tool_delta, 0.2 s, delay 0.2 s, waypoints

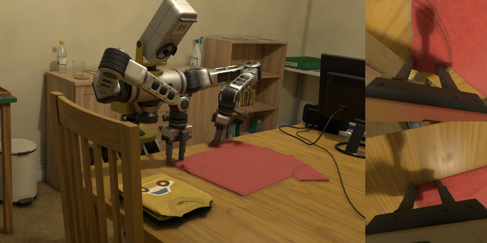R 15 538 1518, 1 100 0, 71 -1 71, 52. L 187 537 1776, -16 99 5, -24 1 -97, 62. Base. Camera 1302, 2 25 97, 100 -8 0

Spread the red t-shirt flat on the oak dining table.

R500500501500500500501 L500495502499499500507 B500500500
